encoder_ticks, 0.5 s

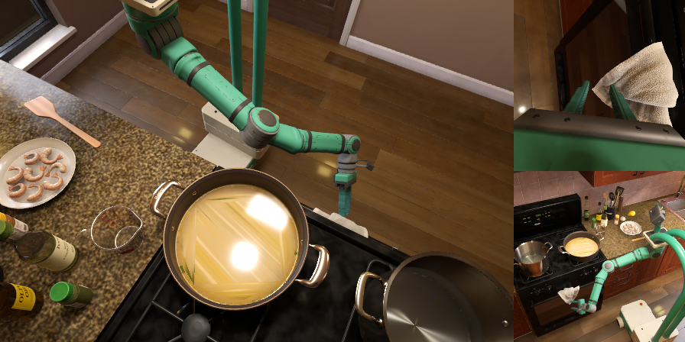R joints -78 75 -113 58 -141 85 64, 53 786 768, 65 43 -62, 74 -18 65, 50. Camera 613 707 1900, -41 -24 -88, -54 84 2
1161,2901,767,2711,446,3015,2781,50

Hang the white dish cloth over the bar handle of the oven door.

1140,2923,784,2772,462,3085,2809,50
